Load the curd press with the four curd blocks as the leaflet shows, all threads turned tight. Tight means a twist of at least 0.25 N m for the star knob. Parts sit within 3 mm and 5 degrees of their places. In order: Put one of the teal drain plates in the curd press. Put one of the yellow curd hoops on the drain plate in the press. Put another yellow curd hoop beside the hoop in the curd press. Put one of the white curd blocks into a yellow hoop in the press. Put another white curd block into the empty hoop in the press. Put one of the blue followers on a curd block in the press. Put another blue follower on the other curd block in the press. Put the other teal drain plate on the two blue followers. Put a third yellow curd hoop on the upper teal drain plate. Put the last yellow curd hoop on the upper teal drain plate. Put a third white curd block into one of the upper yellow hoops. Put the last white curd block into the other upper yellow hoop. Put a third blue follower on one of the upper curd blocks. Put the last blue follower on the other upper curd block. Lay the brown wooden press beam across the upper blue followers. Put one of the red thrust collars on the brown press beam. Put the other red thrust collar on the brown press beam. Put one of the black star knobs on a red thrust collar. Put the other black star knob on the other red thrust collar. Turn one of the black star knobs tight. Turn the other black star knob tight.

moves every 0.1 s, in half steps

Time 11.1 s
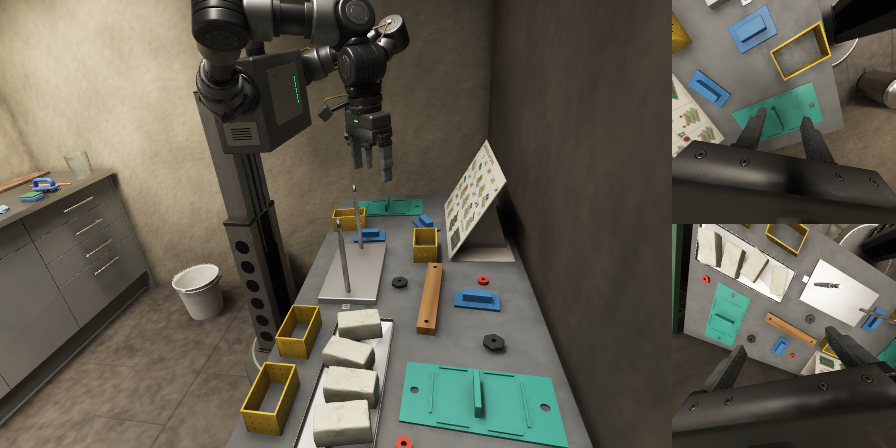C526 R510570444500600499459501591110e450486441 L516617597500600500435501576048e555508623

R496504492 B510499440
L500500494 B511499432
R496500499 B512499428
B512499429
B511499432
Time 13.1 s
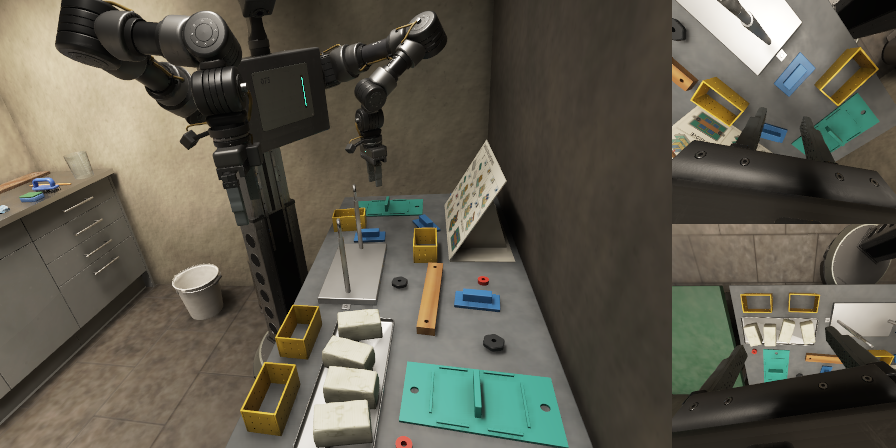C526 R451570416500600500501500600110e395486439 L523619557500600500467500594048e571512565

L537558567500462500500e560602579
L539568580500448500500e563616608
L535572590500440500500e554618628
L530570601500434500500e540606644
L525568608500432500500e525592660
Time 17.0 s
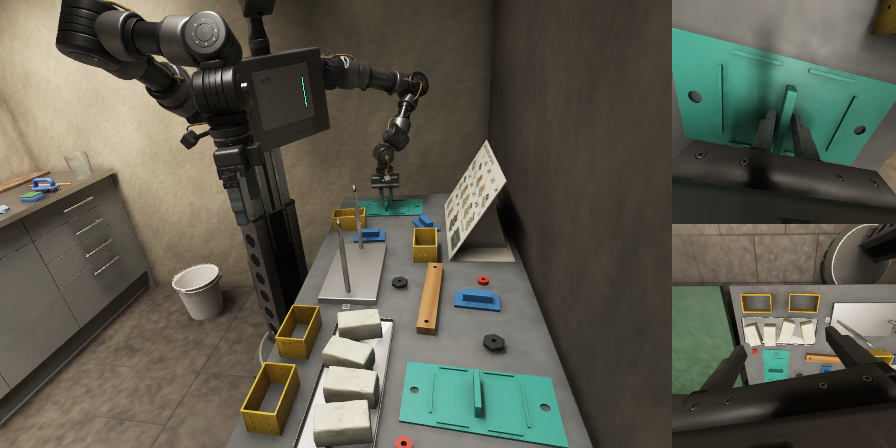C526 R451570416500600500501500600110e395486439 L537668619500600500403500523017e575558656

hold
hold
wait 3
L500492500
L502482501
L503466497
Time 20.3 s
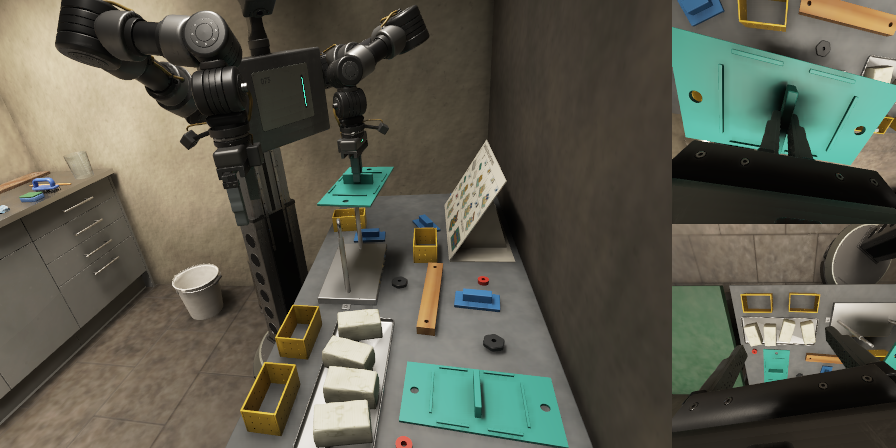C526 R451570416500600500501500600110e395486439 L505599513500600501467501405012e550505545

L446508446497482501500e443514456
L466502463498488499500
L482498479500492500500
L493498489
hold
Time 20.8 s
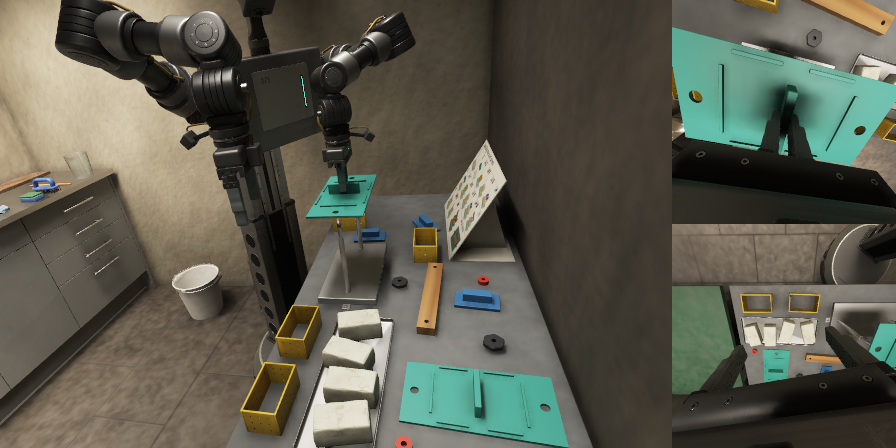C526 R451571416500600500501500600110e395486439 L496600504500600501478501403012e541507537

L500498500
hold
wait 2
L504502501
L506508500
L506516500
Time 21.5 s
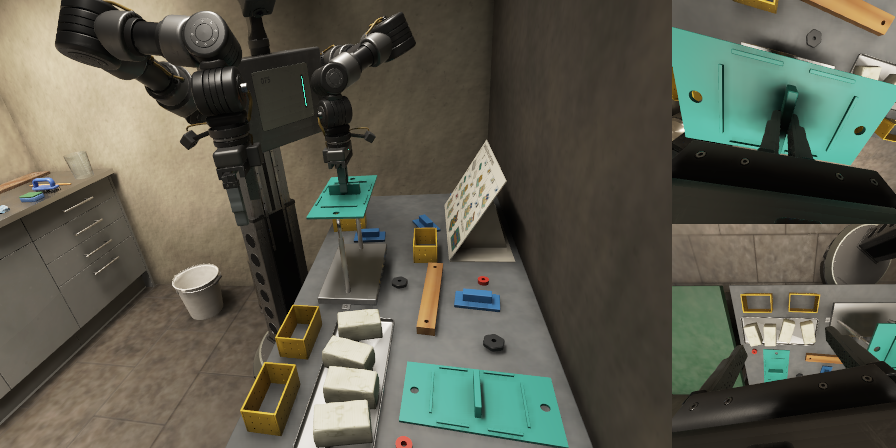C526 R451570416500600500501500600110e395486439 L496601504500600500477500403012e541508537

L504522501
L502524501
L500522500
L500516500
L499508502
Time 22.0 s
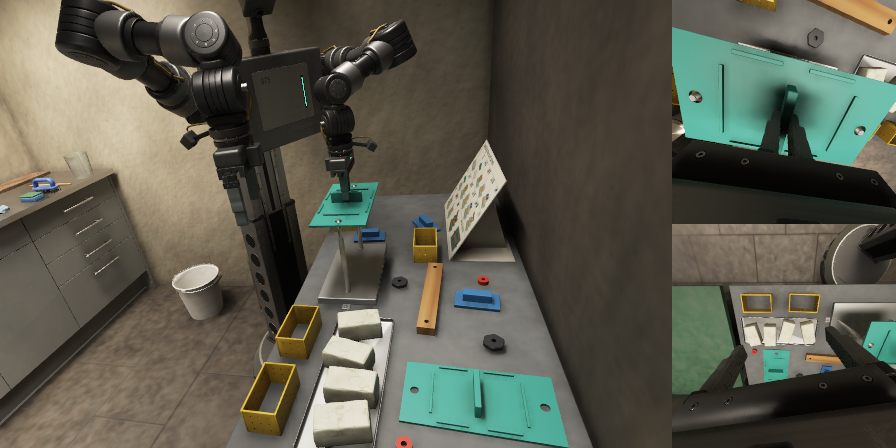C526 R451571416500600500501500600110e395486439 L497607503500600500477500403012e541513537

L499502502
hold
hold
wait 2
L499502502
L501508503
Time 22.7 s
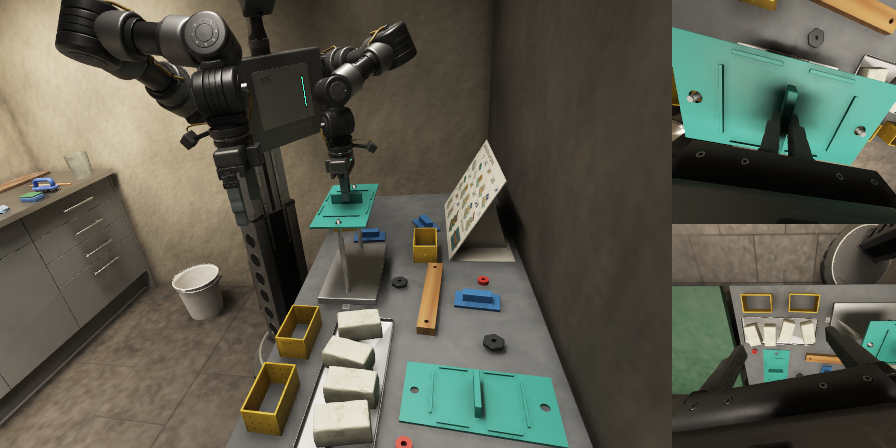C526 R451571416500600500501500600110e395486439 L497608504500600500477500403012e541513536

L501518503
L499526502
L499534502
L499542502
L500550500
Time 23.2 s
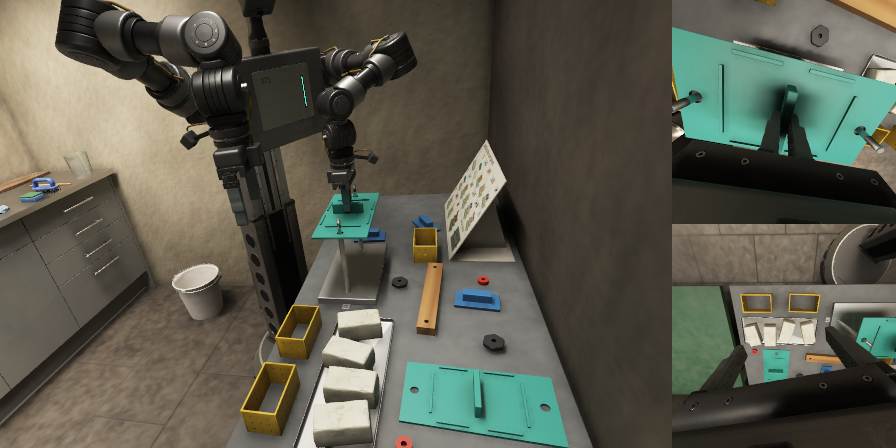C526 R451570416500600500501500600110e395486439 L497617504500600500478500403012e541519535

L499558502
L500568500498500499500
L499580502e490556492
L500588500e485560493
L500596500e491582501
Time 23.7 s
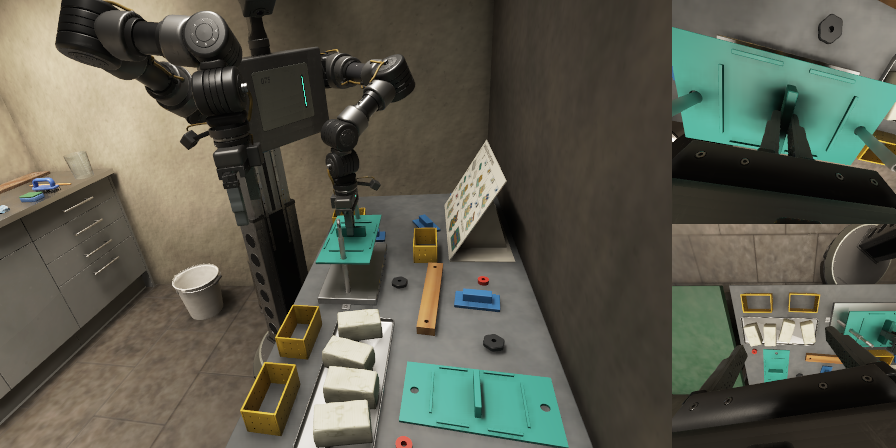C526 R451570416500600500501500600110e395486439 L497637504500600500477500403012e539534534

L500596500e495594509
L501592503e492596512
L501576503e491582514
L499564502
L499544502
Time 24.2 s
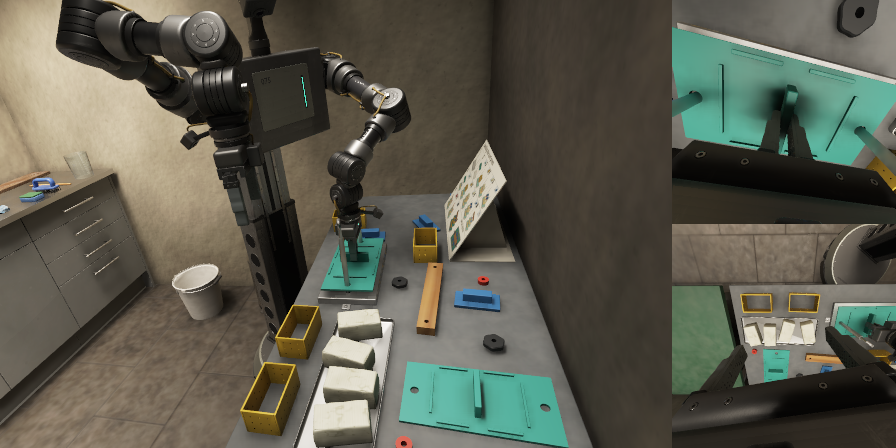C526 R451570416500600500501500600110e395487439 L497659504500600500477500403012e537556536

L497528501
L500514500
L500508500
hold
hold
L499500502500500500540
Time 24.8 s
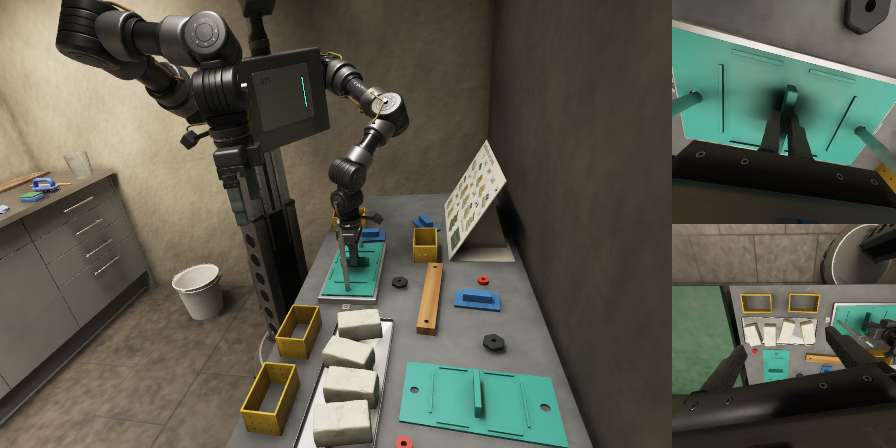C526 R451570416500600500501500600110e395486439 L497662504500600500477500403012e535559537

L500500500500500500540
L500500500500500500540
L500500500500500500540
L499500502500500500540
L499500502500500500540
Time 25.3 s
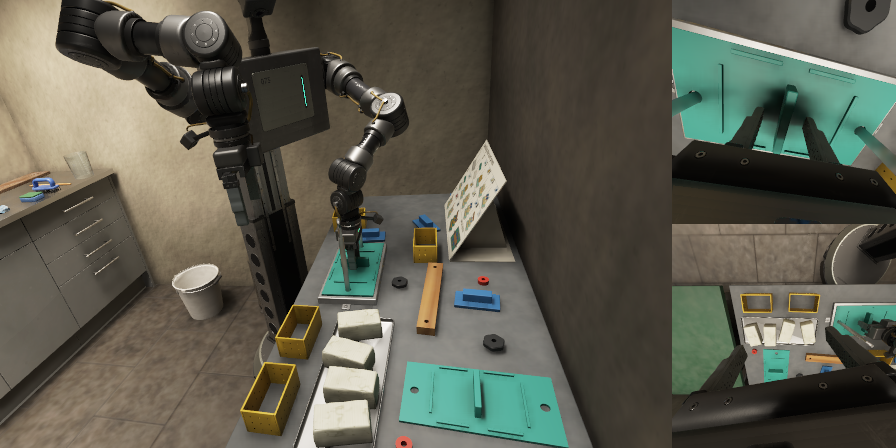C526 R451570416500600500501500600110e395487439 L497662504500600500477500403063e535559537

L500500500500500500529
hold
hold
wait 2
L500494500
L500486500
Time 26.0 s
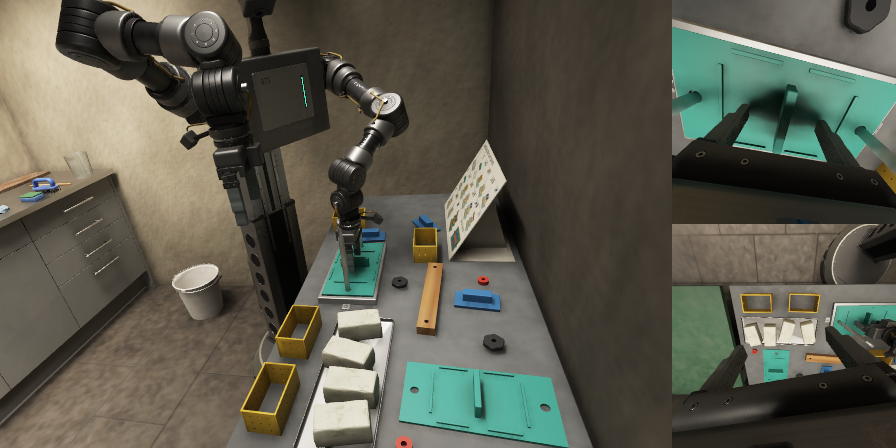C526 R451570416500600500501500600110e395487439 L497662504500600500477500403092e535559537

L501474503
L505462504500498500500
L524452510500486500500
L549448516500470500500
L573454527500450500500
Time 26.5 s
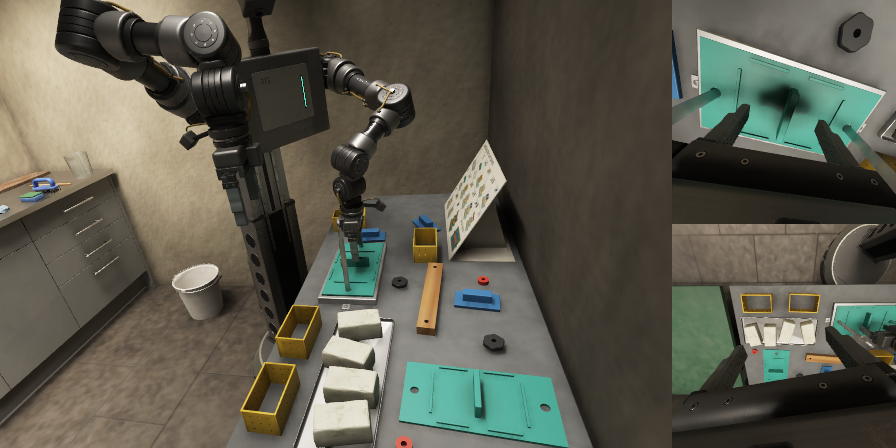C526 R451571416500600500501500600110e395487439 L501652506500600500487500401092e543553539

L587460531500436500500
L592470535500430500500
L590480534500426500500e571486559
L588498534502424501500
L587510531502426501500
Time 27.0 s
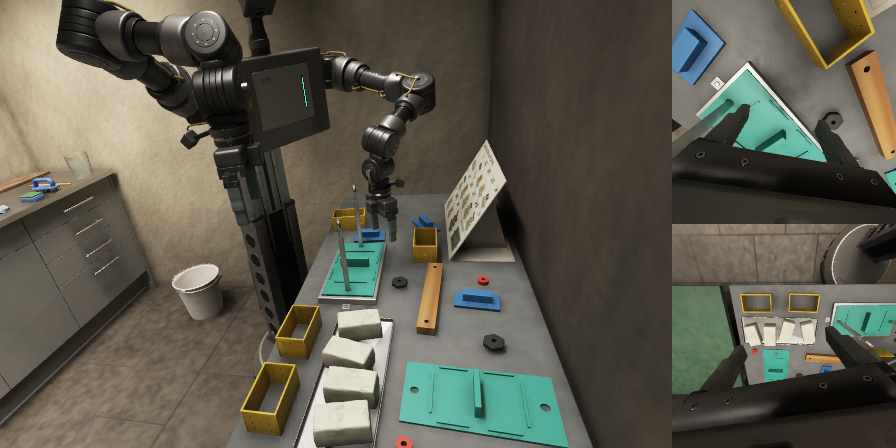C526 R451570416500600500500500600110e395486439 L524645514500600500548500412092e561549554

L590514532500424500500
L590510532500426500500
L592510533500430500500
L588510534500436500500
L577510530500448500500
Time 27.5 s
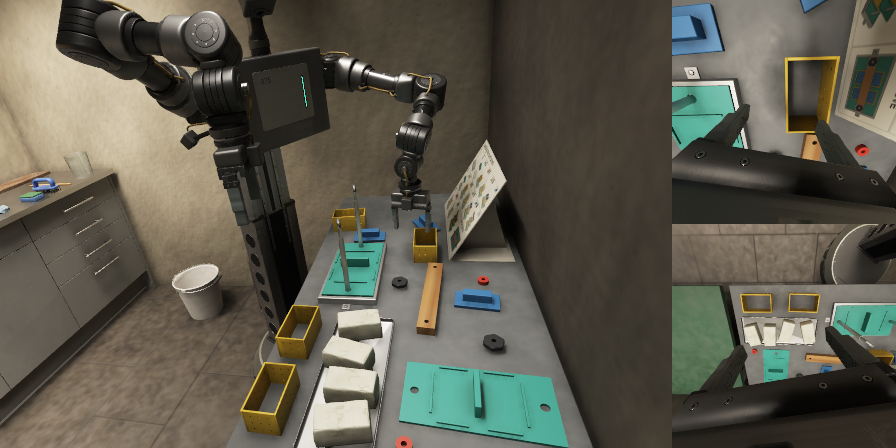C526 R451570417500600500501500600110e395486439 L548648523500600500591500459092e573553571

L561508525500462500500
L537506516500480500500e513496523
L522504509500490500500
hold
hold
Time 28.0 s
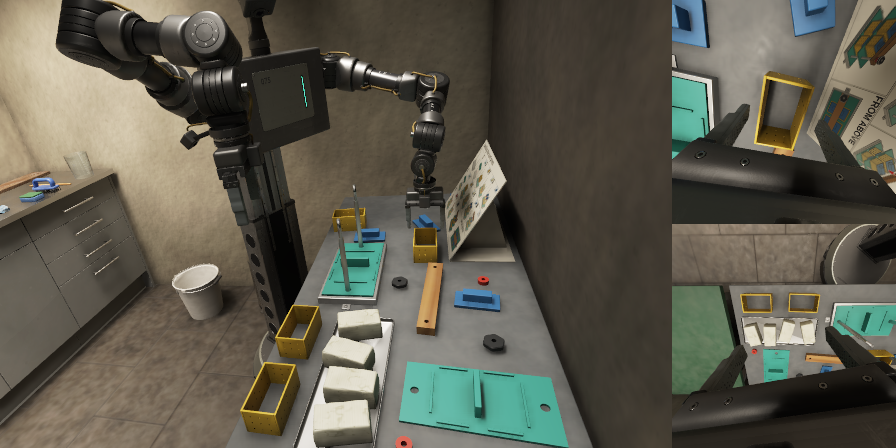C526 R451570416500600500501500600110e395486439 L557650527500600500597500477092e576553577

hold
hold
hold
L497504495
L496510488
L493522483
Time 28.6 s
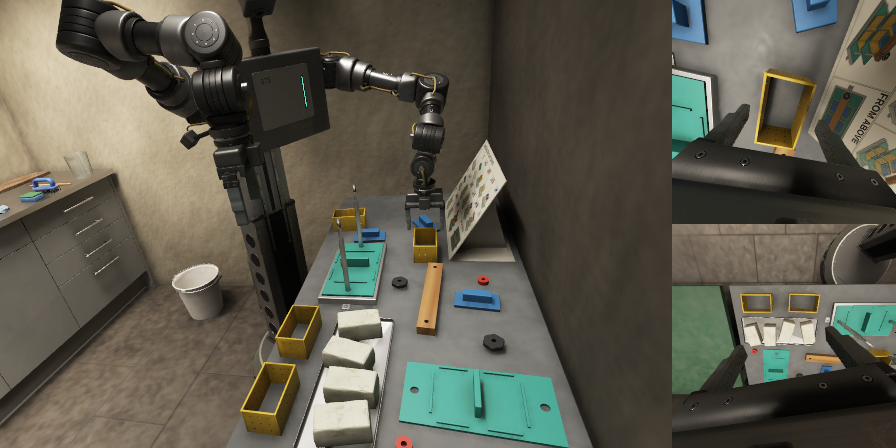C526 R451570417500600500501500600110e395486439 L557651525500600500597500477092e575553576

L492534480
L494542485
L498540493
L500530500
L502518501
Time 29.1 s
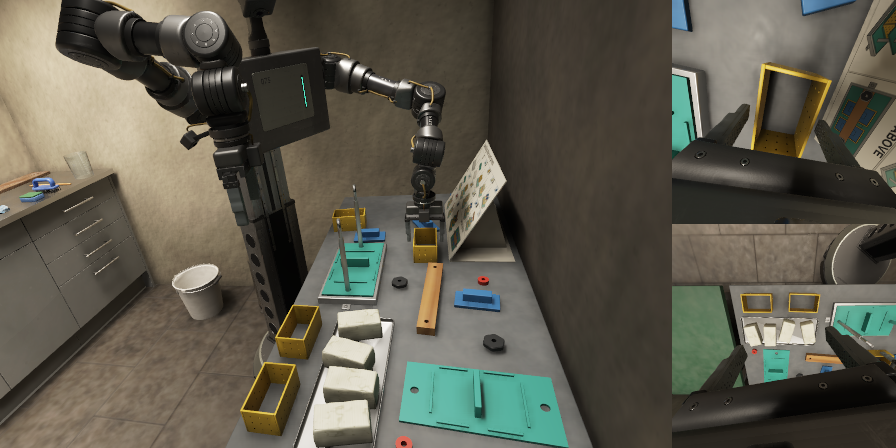C526 R451570416500600500501500600110e395486439 L556660522500600500597500477092e572559572

hold
hold
hold
L500500500501498498477
hold
L499500502500500500500
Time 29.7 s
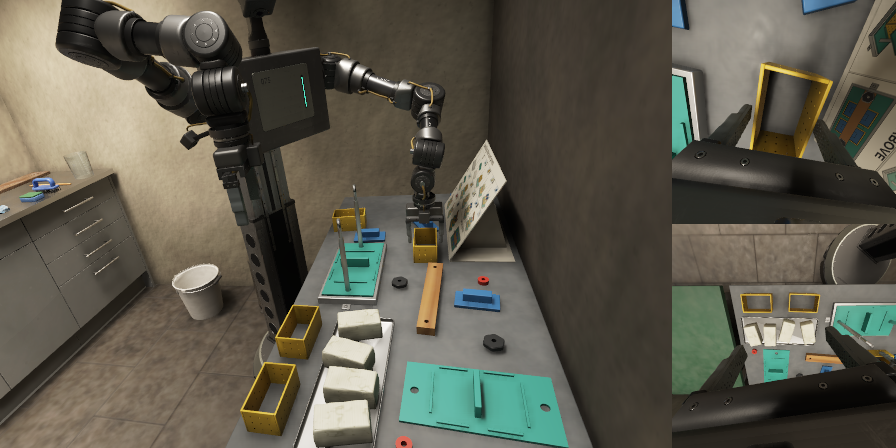C526 R451570416500600500501500600110e395486439 L556661522500600500598500478079e571560572

hold
hold
hold
L500496500
L500490500
L498472499500504500500
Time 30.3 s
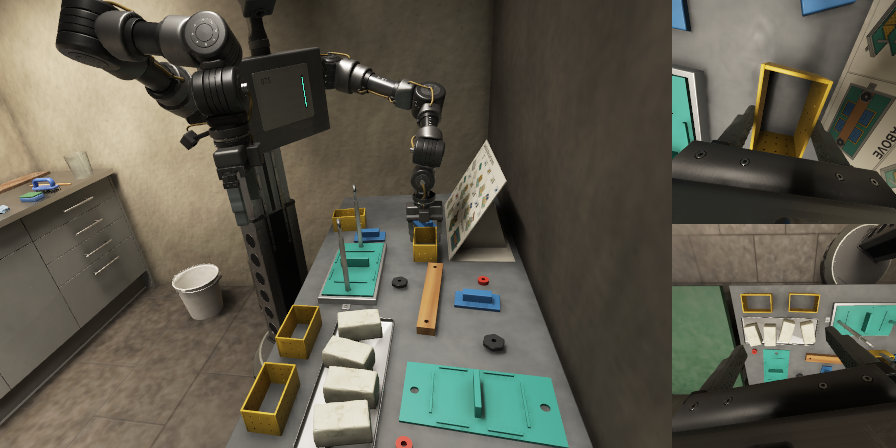C526 R451571416500600500501500600110e395486439 L556659523500600500597500477073e571560572

L496452499500512500500
L485430495500528500500
L466414493500548500500e509436484
L442418489500564500500e499436470
L420438486500574500500
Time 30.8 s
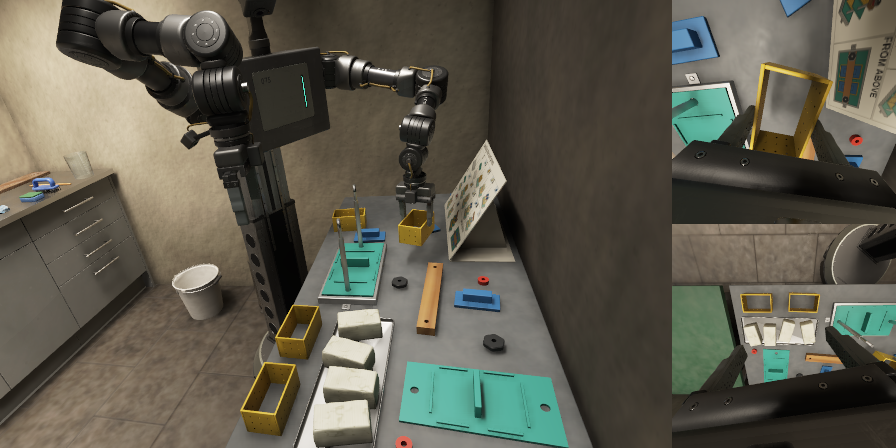C526 R451570417500600500501500600110e395486439 L547641521500600500581499442073e574547570

L405466487502578501500
L401488488502578501500
L399502487500578500500
L398508483500578500500
L396504482500576500500e440498434
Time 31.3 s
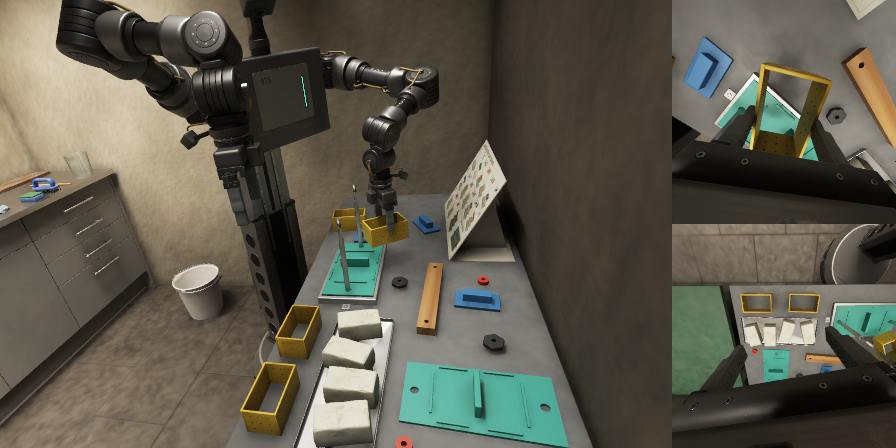C526 R451570416500600500501500600110e395486439 L521639517500600500524500403073e563545555

L399498481500572500500e436492434
L406494485500562500500e436492441
L417494496500548500500
L440496503500530500500
L465498505499518502500
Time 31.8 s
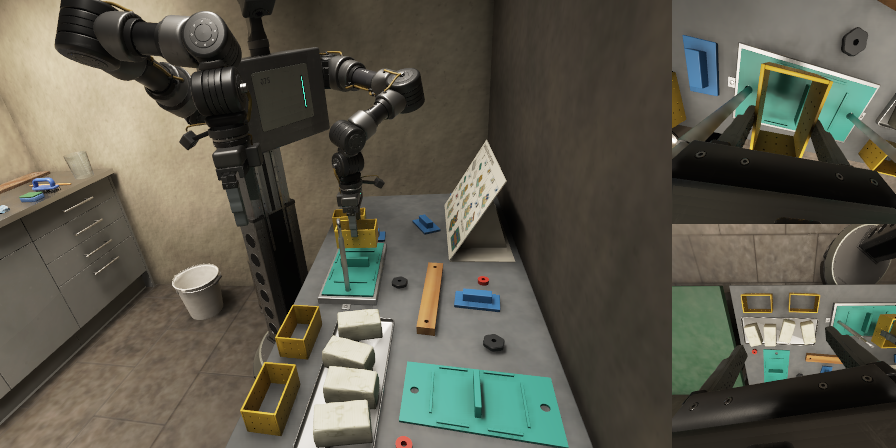C526 R451571416500600500501500600110e395486439 L500638515501600500480500402073e549544541

L484498505
hold
L499500502500500500500
hold
hold
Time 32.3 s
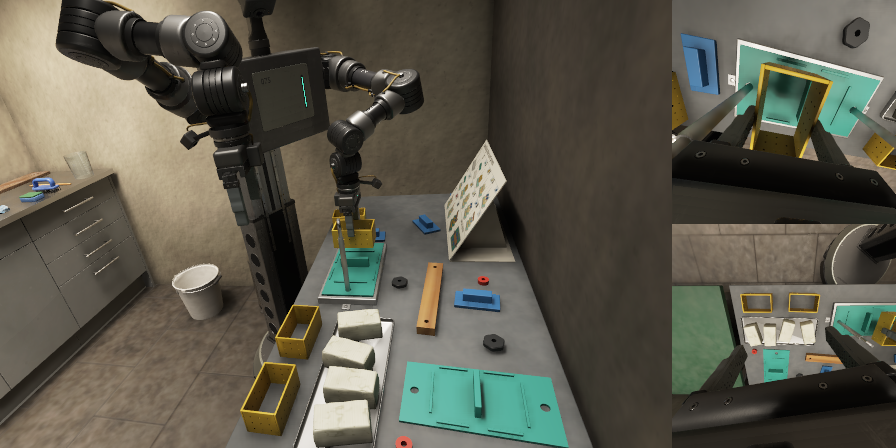C526 R451570416500600500501500600110e395486439 L499638515500600500477500403073e548544540

hold
hold
L500504500
L500512500
L500528500
L503542499
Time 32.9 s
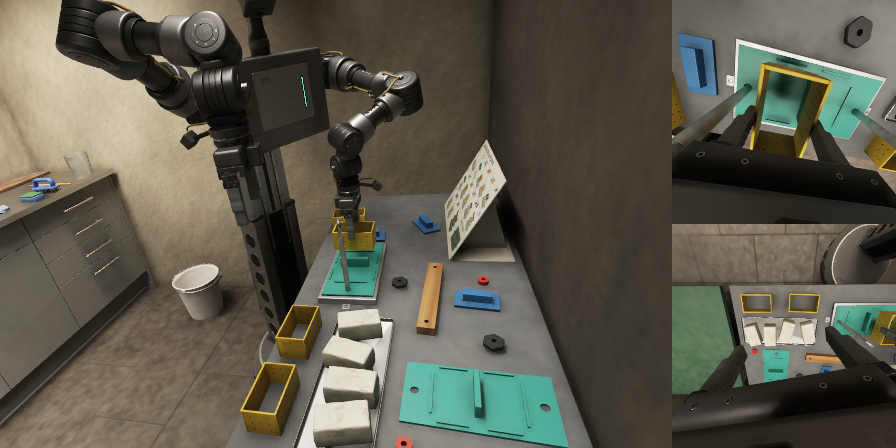C526 R451570416500600500501500600110e395487439 L499641515500600500477500403073e547546540

L500550500
L502548501
L500540500
L500528500
L500518500
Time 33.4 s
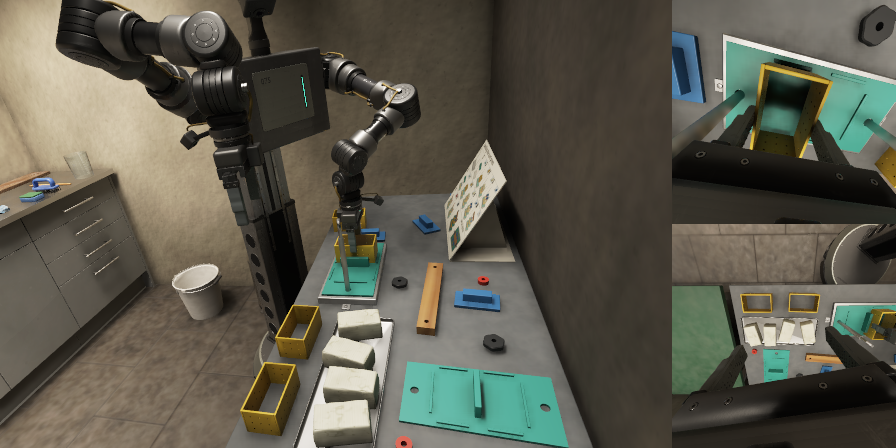C526 R451570416500600500501500600110e395487439 L499653515500600500478500403073e546555542

L500508500
L499504502
hold
hold
hold
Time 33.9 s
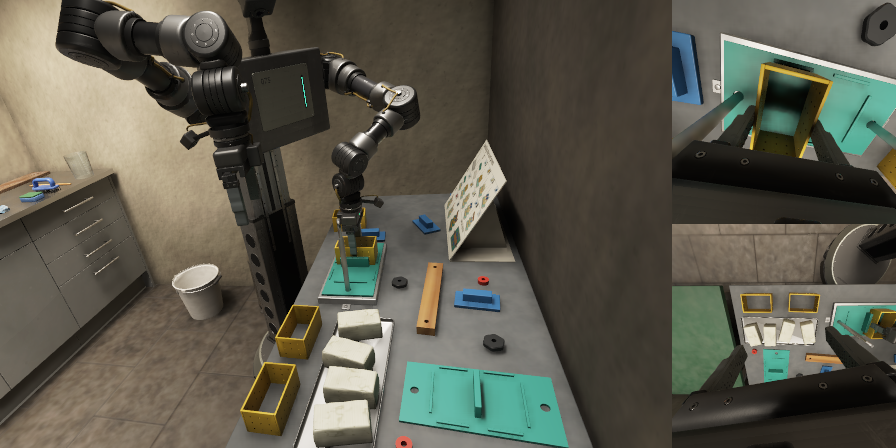C526 R451570416500600500501500600110e395486439 L499654515500600500478500403073e545556542

R500500500500500500482 L500500500501498498510
L500500500500498500509
L500500500500500500500
L500500500
hold
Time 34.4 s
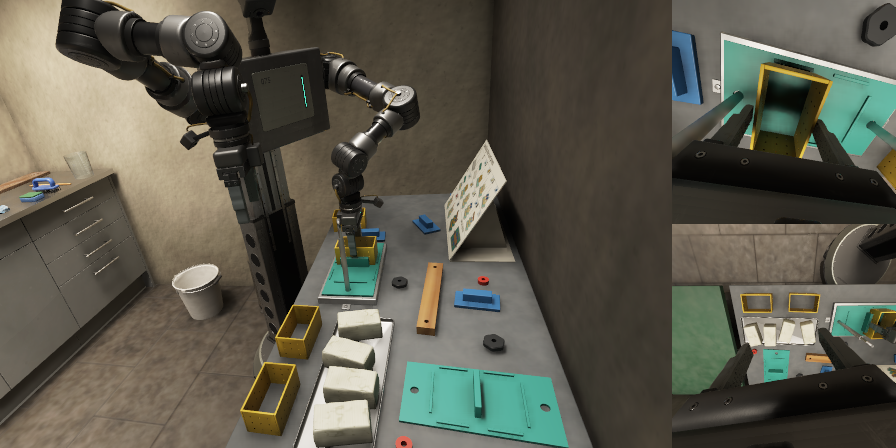C526 R451571416500600500501500600092e395487439 L499654515501600500478500402082e545556542

R499504496500498500500 L500494500
R499512491500494500500 L500486500
R498530480500488500500 L502472501
R496552469500480500500 L508458503
R494580460500468500500e510554476 L532446504e531450508
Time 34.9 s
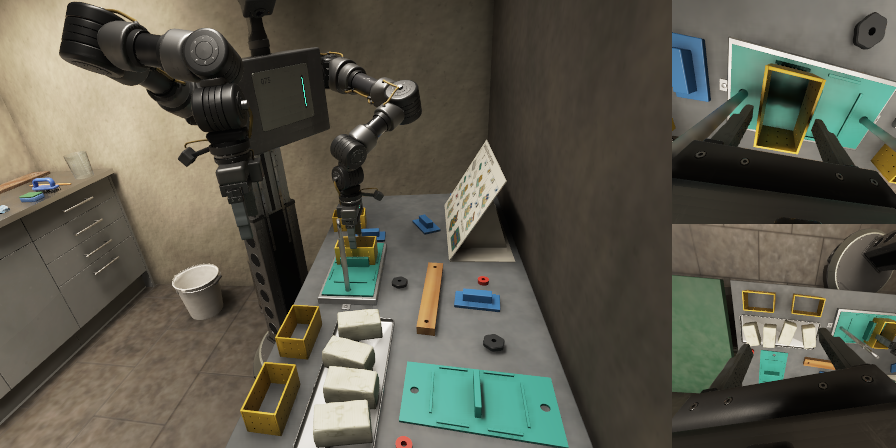C526 R450579411500600500489500599092e397490437 L500647515501600500478500402082e547552541

R492600453500454500500e511578468 L559440507
R494614449500442500500e511592468 L584432513
R493622445498434499500e516598472 L598428522
R492626447498430499500e520600477 L608428532
R492626449498428499500e525602483 L608430536
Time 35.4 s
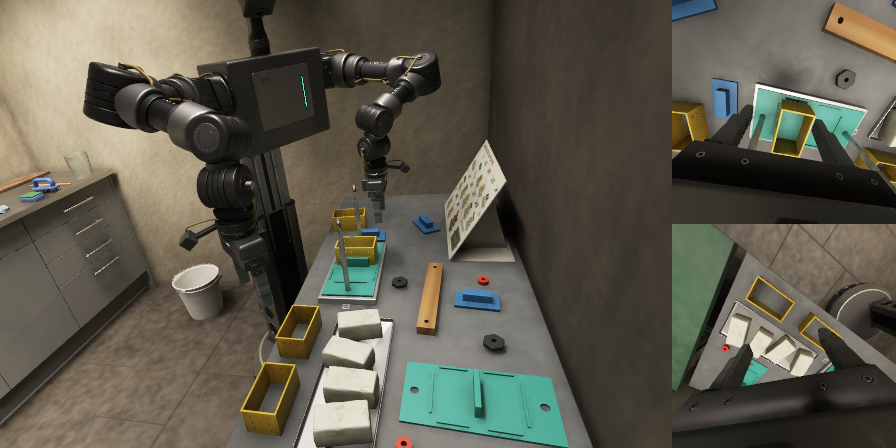C526 R449609398500600500438499579092e401513430 L524629520501600499478500402082e564535553

R491628451498428499500e531604489 L611434546
R491628453498430499500e539596496 L611440554
R492622455498436499500e548588501 L607448563
R493610458498446499500e551584511 L606454569
R494592466498460499500 L605458577
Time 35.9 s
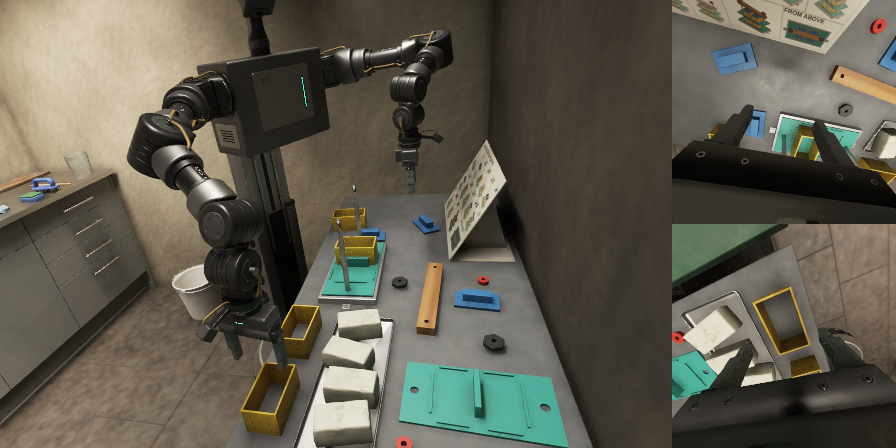C526 R446641386499600500406499534092e413537429 L552615536501600499478499402082e580522580

R496572473498472499500 L604458579
R497544482496484499500 L602460580e525464614
R497524491498492499500e514532509 L604460579e515452608
R497508495 L606456573e505456599
L607454570e501470591
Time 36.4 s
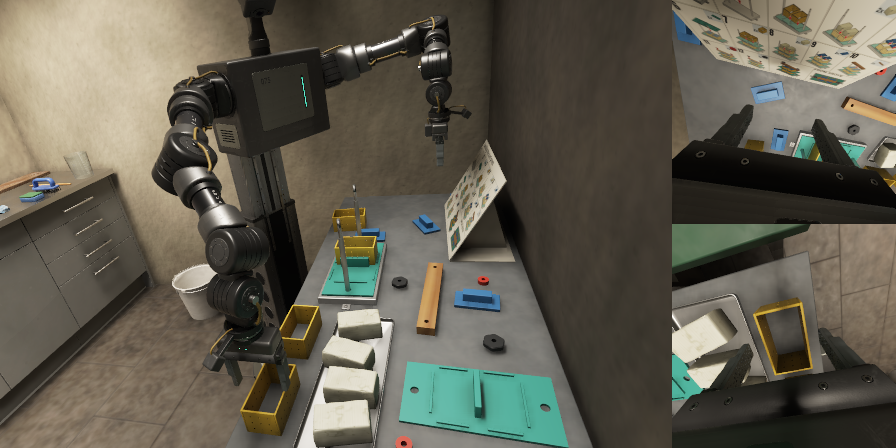C526 R445649383500600500403500524092e420549432 L579604556500600499478500402082e586512609

L604454562e497478577
R502500501 L595460557
L577470549
L558478540
L538488525
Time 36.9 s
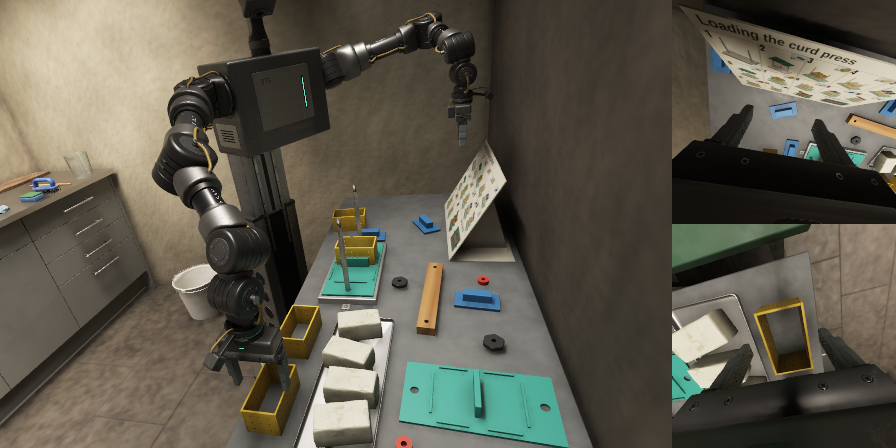C526 R446649383500600499403500524092e420549432 L599596569500600499478499402082e585508625

L521492513
L509498505
hold
hold
hold
R502504507
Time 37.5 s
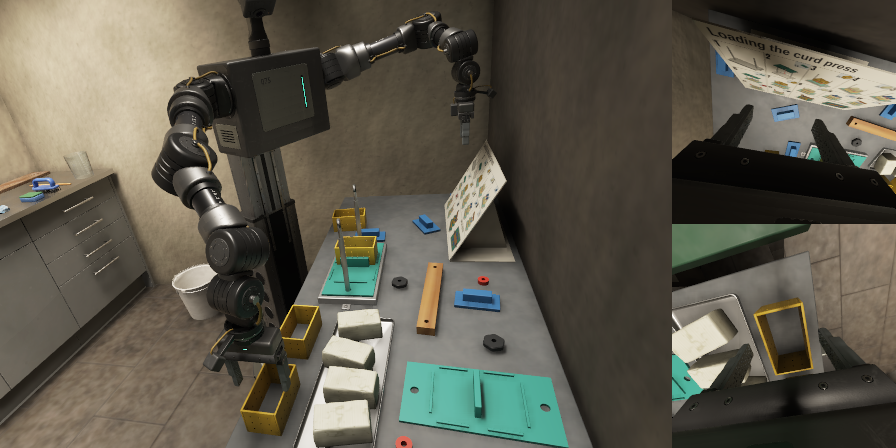C526 R446649383500600499403500524092e420549432 L601595570501600500478500402082e585508626

R503510516500498500500
R505524523
R506536525
R504544518
R501544509
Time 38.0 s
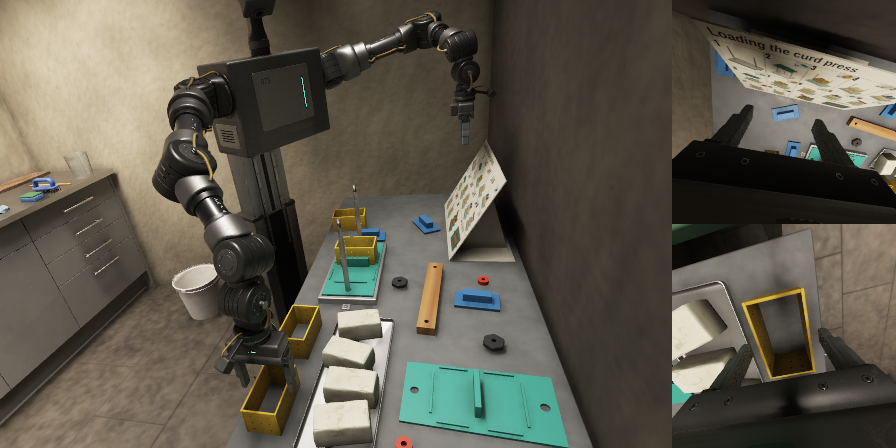C526 R447657388500600499403500523092e419552433 L601595570501600500478500402082e585508626

R500532500
R500518500
R499506497
R500502500
hold
hold
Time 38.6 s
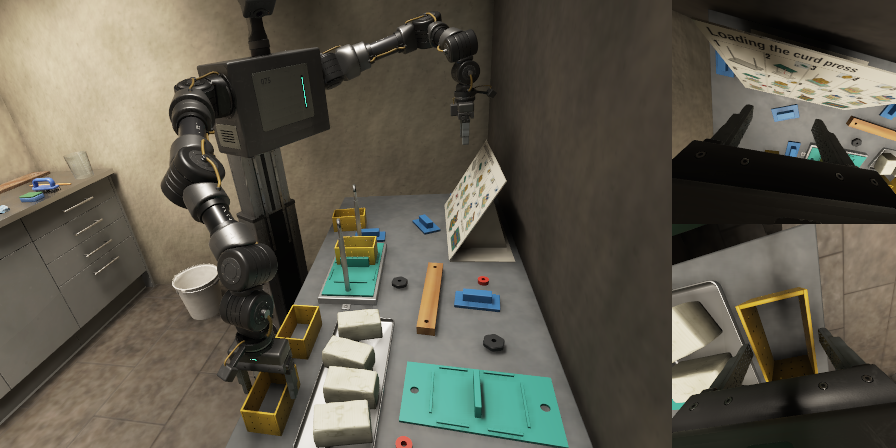C526 R447661388500600499403500523092e421556434 L601595570501600500478500402082e585508626

R500500500500500500477
hold
hold
hold
hold
R500494500
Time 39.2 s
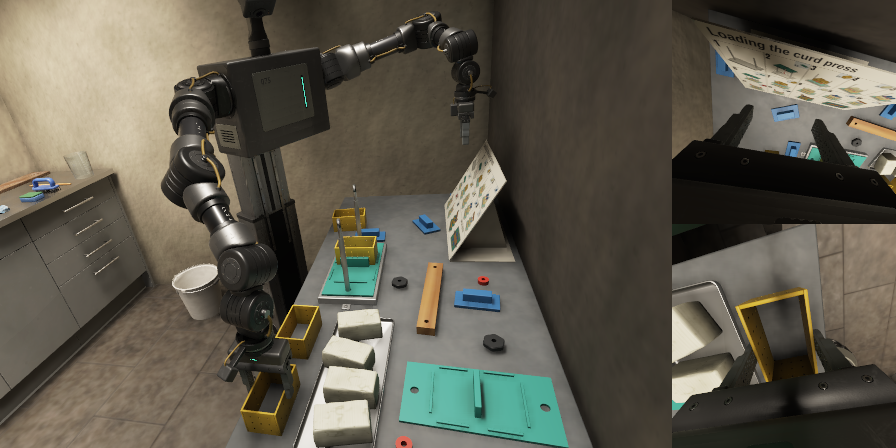C526 R447661388500600499403500523073e421556434 L601595570501600500478500402082e585508626

R500488500
R501472503500498500500
R501458511500496500500
R504444531500490500500
R511436556500480500500
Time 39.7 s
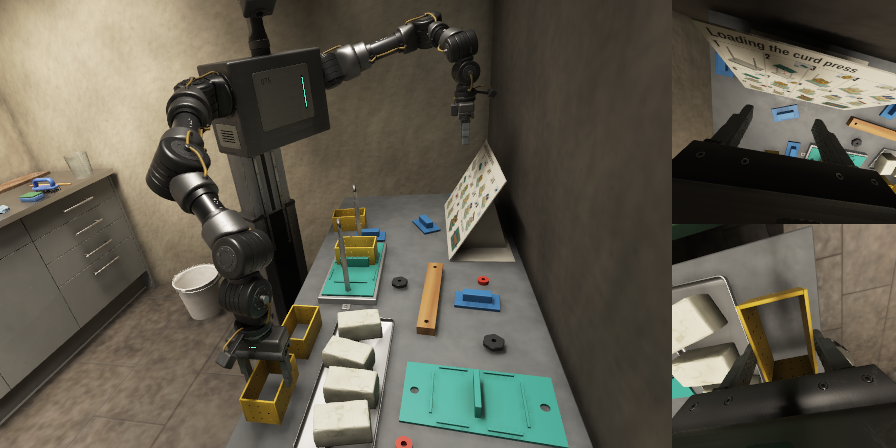C526 R447653390500600499402500520073e415548431 L601595570501600500478500402082e585508626

R515432581500472500500
R518434597502466501500
R523440609502462501500e464448494
R525444616502458501500e478454497
R523452621502454501500e492464497
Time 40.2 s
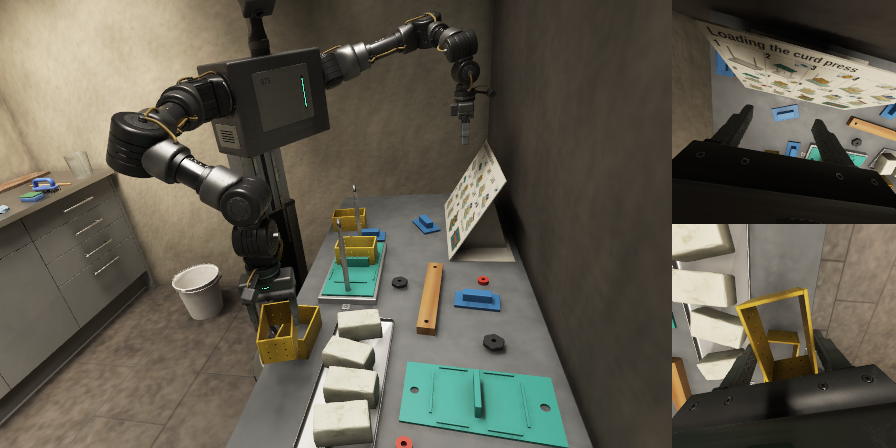C526 R452637415500600498401500489073e403534429 L601595570501600500478500402082e585508626

R522462623502452501500e507474498
R523478628502450501500e523488499
R522492630502450501500e540496501
R522504630502450501500 L500498500
R523514628502448501500
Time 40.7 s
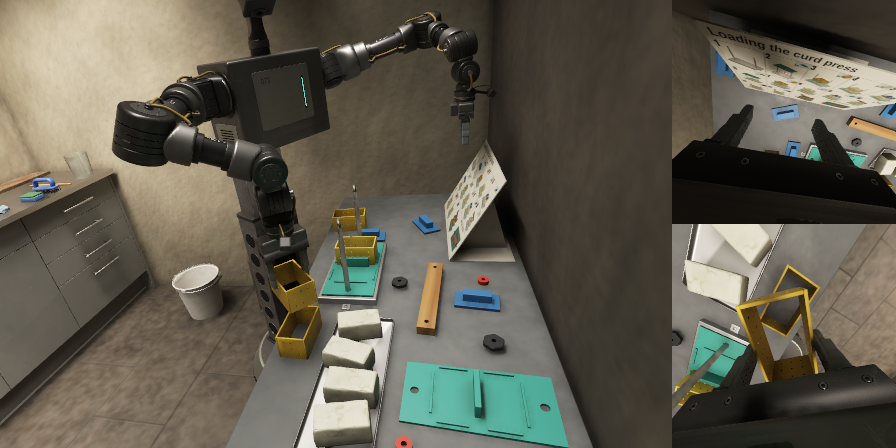C526 R458632447500600499415499448073e409531429 L601595570501600500478500402082e585508626

R523516628502448501500
R525512626502450501500
R532506627502452501500
R542502621502454501500e629514543
R563502608500456500500e634510553
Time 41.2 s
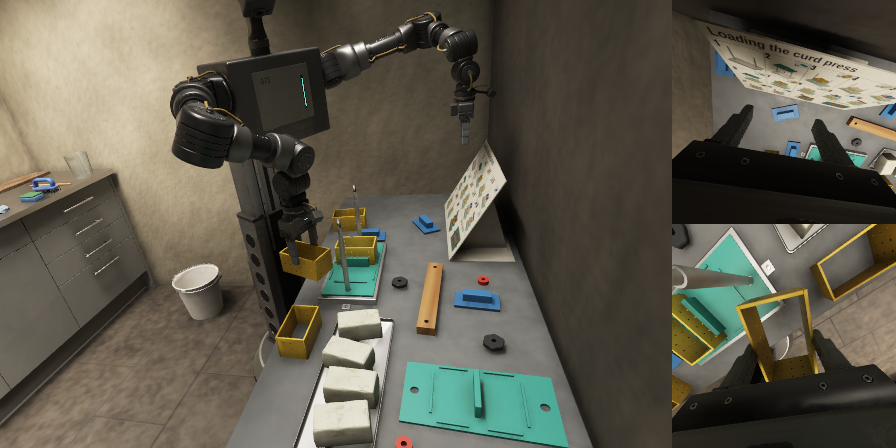C526 R465635480500600500446500416073e436537435 L601595570501600500478500402082e585508626

R585506587500460500500e628510566
R599512558500464500500
R600514529500470500500
R582514508502478501500 L498500499
R564512498501484498500
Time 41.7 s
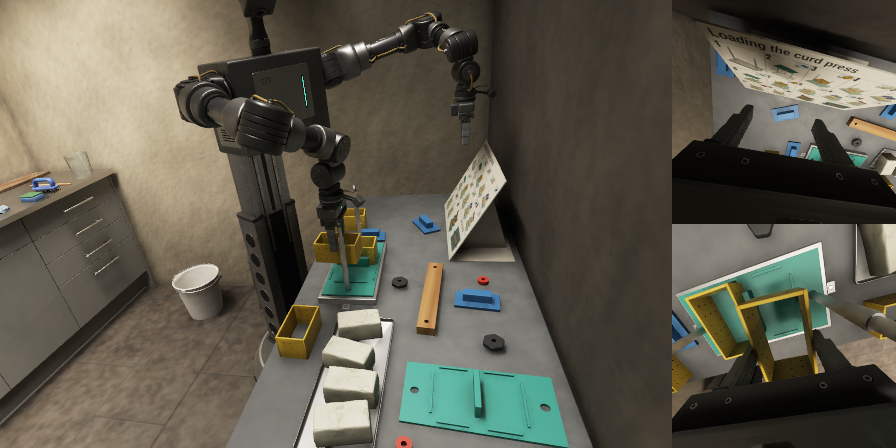C526 R488638494499600499473499404073e460539449 L601595571501600500478500402082e585508626

R542508495501492498500
R522504497501496498500
R509500499
hold
hold
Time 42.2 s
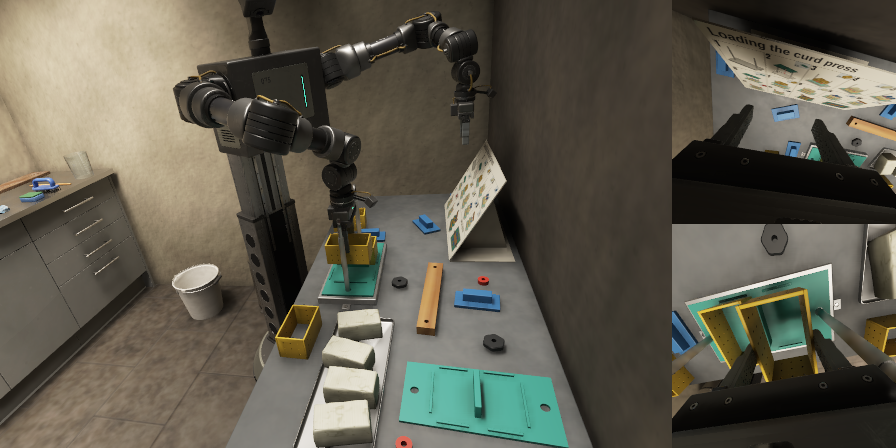C526 R494639493500600500478500403073e462540451 L601595570501600500478500402082e585508626

hold
hold
R500504500
R500512500
R501528498
R501540498
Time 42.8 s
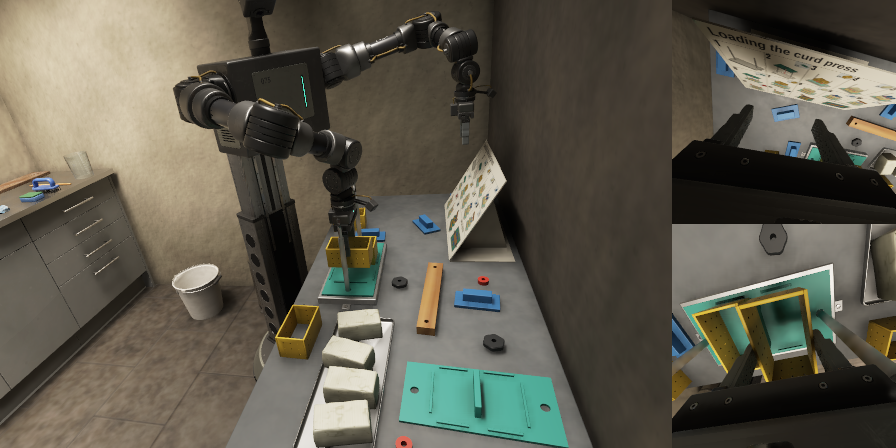C526 R494643493500600500477500403073e462542451 L601595571501600500478500402082e585508626

R498550499
R499548497498500499500
R498540499
R500528500
R500516500
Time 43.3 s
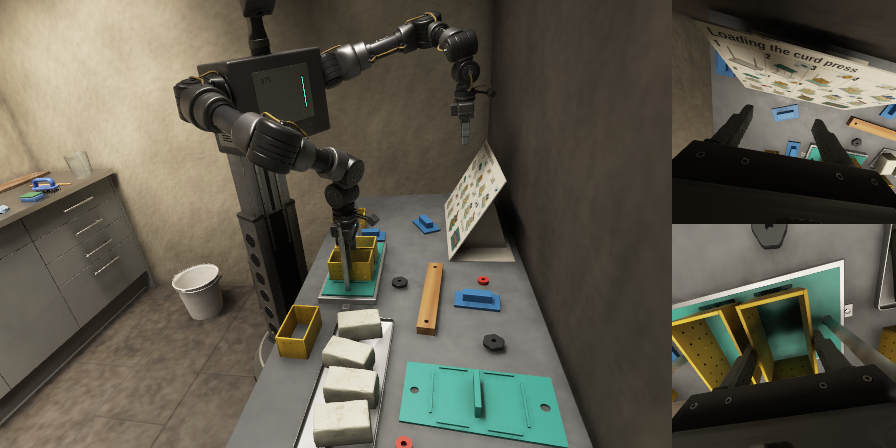C526 R494653492500600499477499403073e462550453 L601595570501600500478500402082e585508626

R500510500
hold
hold
hold
R500502500
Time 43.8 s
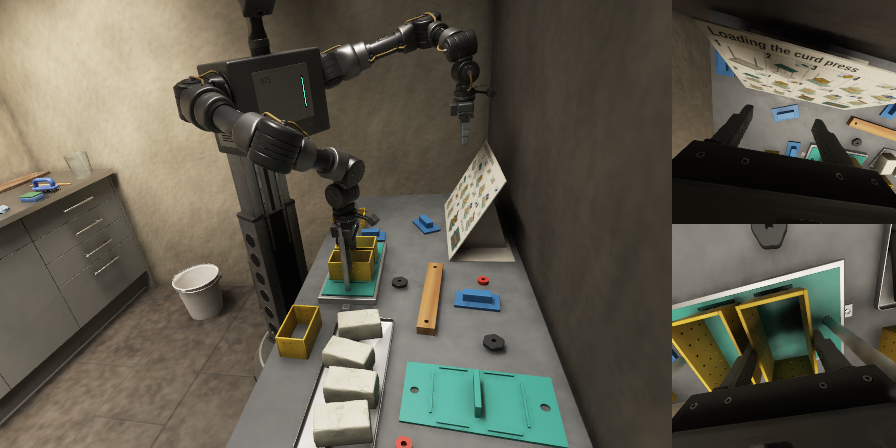C526 R494653493500600498478498403073e463550453 L601595571501600500478500402082e585508626

R499496502
hold
R497498501
R497502501
R499506502
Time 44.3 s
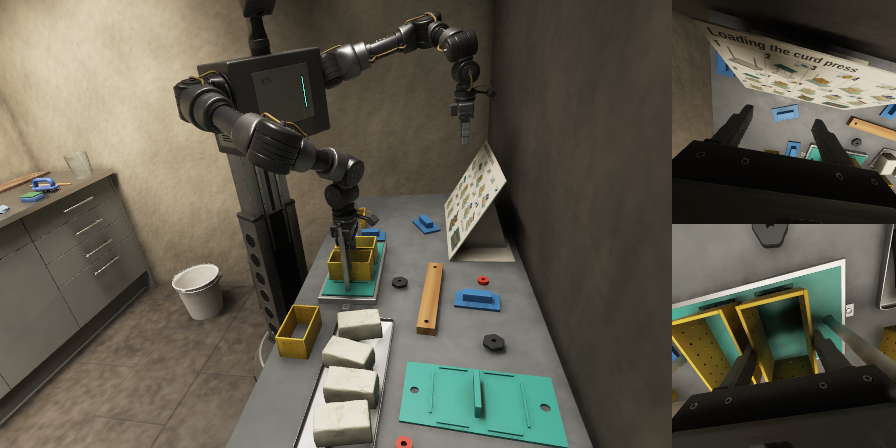C526 R494653493500600499477499403073e462551453 L601595571501600500478500402082e585508626

R499506502
R500504500
hold
hold
hold
R500500500500500500510
